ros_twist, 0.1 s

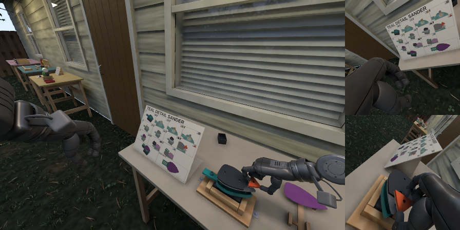R 412 -294 142, 10 17 -98, 62 76 19, 19, tips 17 23 107, 17 69 108, 7 45 63, -10 42 56, -22 42 51. L 371 221 324, 0 0 -100, -98 18 0, 19, tips 15 -30 124, 24 -63 125, 7 -64 125, -10 -41 66, -21 -39 60. Base. Camera 113 -1 590, 88 -1 -48, -1 -100 0

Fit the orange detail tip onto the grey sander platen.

right_twist: {linear: {x: -0.003, y: 0.005, z: -0.006}, angular: {x: 0.07, y: -0.03, z: 0.01}}
right_gripper: {position: 0.004}
right_thumb: {thumb_x: 0.000, thumb_y: 0.000, thumb_z: 0.000}
right_index: {index_x: 0.000, index_y: 0.000, index_z: 0.000}
right_middle: {middle_x: 0.000, middle_y: 0.000, middle_z: 0.000}
right_ring: {ring_x: 0.000, ring_y: 0.000, ring_z: 0.000}
right_little: {little_x: 0.000, little_y: 0.000, little_z: 0.000}
left_twist: {linear: {x: 0.000, y: 0.000, z: 0.000}, angular: {x: 0.00, y: 0.00, z: 0.00}}
left_gripper: {position: 0.019}
left_thumb: {thumb_x: 0.000, thumb_y: 0.000, thumb_z: 0.000}
left_index: {index_x: 0.000, index_y: 0.000, index_z: 0.000}
left_middle: {middle_x: 0.000, middle_y: 0.000, middle_z: 0.000}
left_ring: {ring_x: 0.000, ring_y: 0.000, ring_z: 0.000}
left_little: {little_x: 0.000, little_y: 0.000, little_z: 0.000}
cmd_vel: {linear: {x: 0.000, y: 0.000}, angular: {z: 0.00}}
